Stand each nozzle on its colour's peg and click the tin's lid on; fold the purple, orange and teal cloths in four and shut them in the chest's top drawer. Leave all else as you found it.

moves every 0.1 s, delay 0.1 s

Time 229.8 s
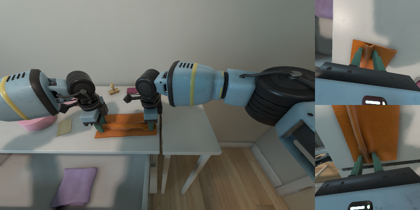C542 R493605332499600500490500600028e563538300 L441604328500600500490500599033e383544278 E500542

R501500496 L500500496
R500500496500500500507 L501500495500500500508
R500500496 L501500495
R500500496500500500507 L501500495500500500509
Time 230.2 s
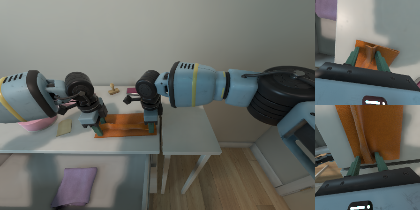C542 R493605330499600500490500600043e564537300 L441604326500600500490500599050e382544277 E500542

R500501496 L500500495
R500501496 L500500496
hold
R501499499 L500500499
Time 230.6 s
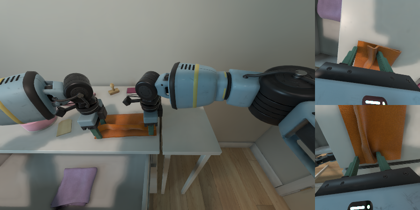C542 R493605328499600501490499600050e565537300 L441604324500600500490500599059e381544277 E500542

R501494500 L500495500
R500488500 L500488500
R500483500 L500483500
R500481500e499488499 L500481500
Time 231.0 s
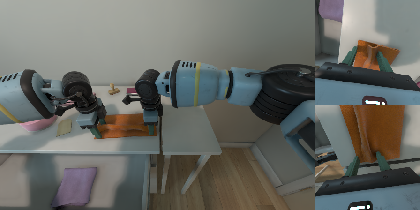C542 R493602328499600500490500600050e565535300 L441601324500600500490500599059e381542276 E500542

R500484499e499489499 L500483500
R500488500e499492500 L500487500
R500493500 L500494500
L500498500
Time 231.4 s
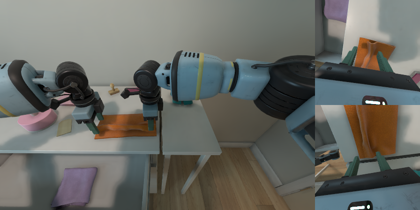C542 R493596328499600500490499600050e565532299 L441594324500600500490500599059e381540276 E500542

hold
hold
L502501502500501500522
L505501504
L507501505500502500500
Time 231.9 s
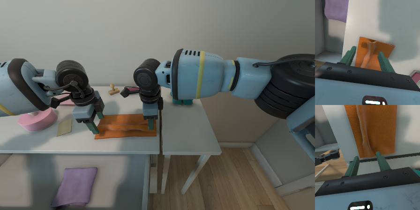C542 R493596328499600500490500600050e565532299 L442594325500600500491500600080e382540277 E500542

L509502506500503500500
L509503507
L507503506500502501500
L505506504
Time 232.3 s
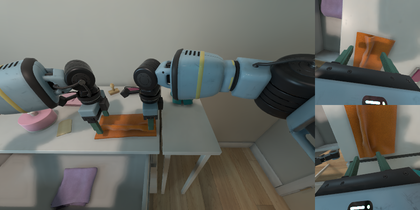C542 R493596328499600500490500600050e565532299 L446595328500600500494500600081e385541280 E500542

L502509503
L501511502
L500511502
L500509503
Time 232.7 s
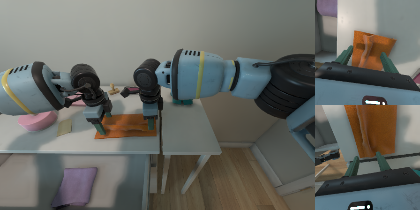C542 R493596328499600500490500600050e565532299 L446600329499600500495500600081e386543281 E500542

L500505506
L500502509
L500501511
L500500512
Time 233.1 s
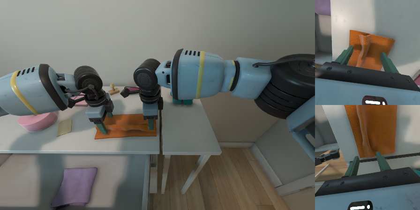C542 R493596328499600500490500600050e565532299 L446601332499600500495500600081e388543283 E500542

L501500512
L500500511
L500500511
L500500511
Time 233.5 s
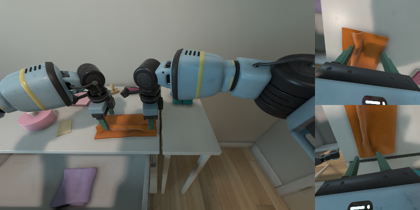C542 R493596328499600500490500600050e565532299 L446601337499600500495500600081e391544285 E500542

L500499511
L500496508
L500493505e502493501
L500490502
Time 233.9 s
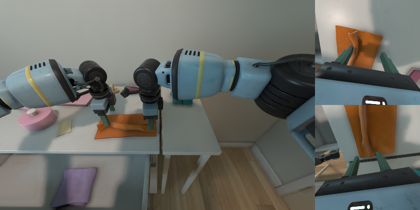C542 R493595328499600500490500600050e565532299 L446599341500600500495500600081e393542286 E500542

L500489501
L500490500
L500491500
L500493500
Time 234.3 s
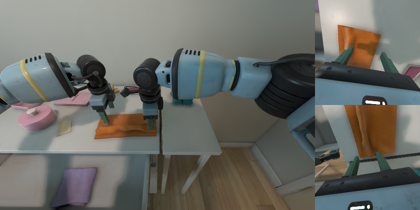C542 R493595328499600500490500600050e565532299 L446595341500600500495500600081e393540286 E500542

L500495500
hold
hold
L500500500
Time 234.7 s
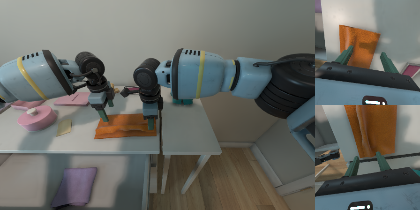C542 R493595328499600500490500600050e565532299 L446594341499600500495500600081e393539286 E500542

hold
R501499500 L500500500500500500460
R509496500
R518491500
R528486500
R534483500e531487494 L501500500
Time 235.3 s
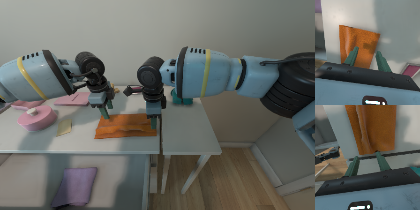C542 R499593328499600500490500600050e573530299 L446594341500600500495500600041e393539286 E500542

R532485499500505500500 L505500498
R527488498500510500500 L509501496
R523491497499514500500 L514502494
R520493497499515499500 L518501493
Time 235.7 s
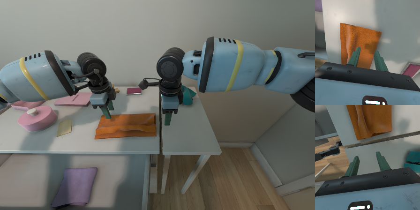C542 R512587328499600501500499600050e584526296 L449594340499600500494500600041e394540287 E500542

R519494497500516499500 L520500493500500499500
R518494497500516500500 L520501493
R518494498500516500500 L520501492
R519493498499516500500 L521501492
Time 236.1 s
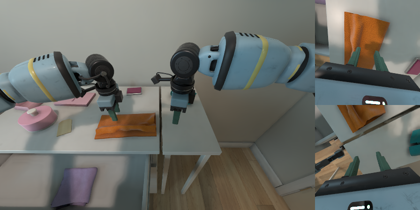C542 R520584327500600501524500597050e591524293 L457595337500600500494500600041e398540289 E500542

R519493497499517500500e516491491 L520501493
R519493497500517500500 L519503493
R518494497500516500500 L513507494
R519494498499516500500 L508512497
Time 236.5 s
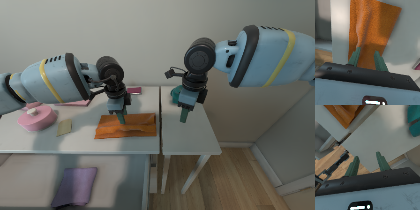C542 R528581326500600501548500588050e598521290 L466595334500600500494500600041e402541291 E500542

R519494498499516500500 L504516499499500499500
R518493497500516500500 L501516499
R517494497500514500500 L499513500500500500500
R515495497500512500500 L500508500
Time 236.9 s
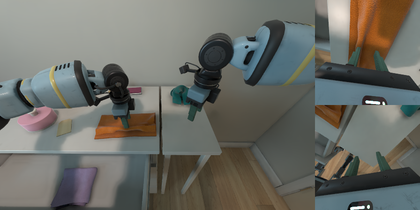C542 R536578325500600500567500574050e605520286 L467602333501600499494501600041e403544291 E500542

R511497498500510500500 L500504500
R507497499500507500500 L500502500
R503498500
hold
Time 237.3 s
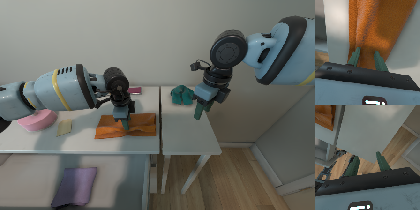C542 R540577324500600500576500565050e607520284 L467603333500600500494500600041e403544291 E500542

hold
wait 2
L500501500
L500502500
hold
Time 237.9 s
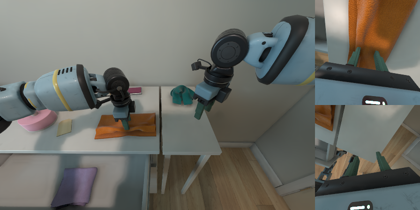C542 R540577324500600500576500565050e607520284 L467604333500600500494500600041e403545291 E500542

L500502500
L500502500
L500502500500500500504
L500501499
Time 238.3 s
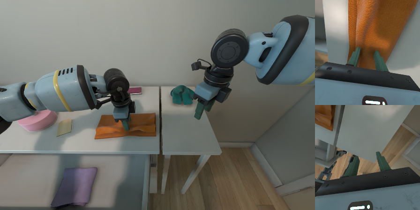C542 R540577324500600500576500565050e607520284 L467604333501600500494500600045e403545291 E500542

L500501497500500500505
L500501497
L500501497500500500505
L500501497
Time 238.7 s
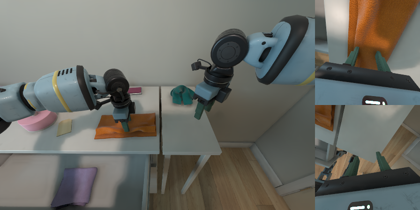C542 R540577324500600500576500565050e607520284 L467604332501600500495500600054e402545291 E500542

L500501497500500500505
L500501497
L500501496500500500506
L500501496
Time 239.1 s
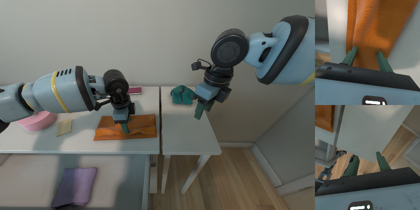C542 R540577324500600500576500565050e607520284 L467604331501600500494500600065e402545291 E500542

L500501497500500500505
L500501497
hold
L500502499
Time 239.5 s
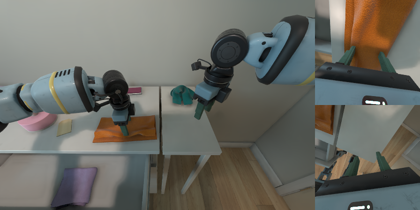C542 R540577324500600500576500565050e607520284 L467604330501600500494500600069e401545291 E500542

hold
L500502499
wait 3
L500492500500502500490
L499481500500504501500
L499473500500507501500
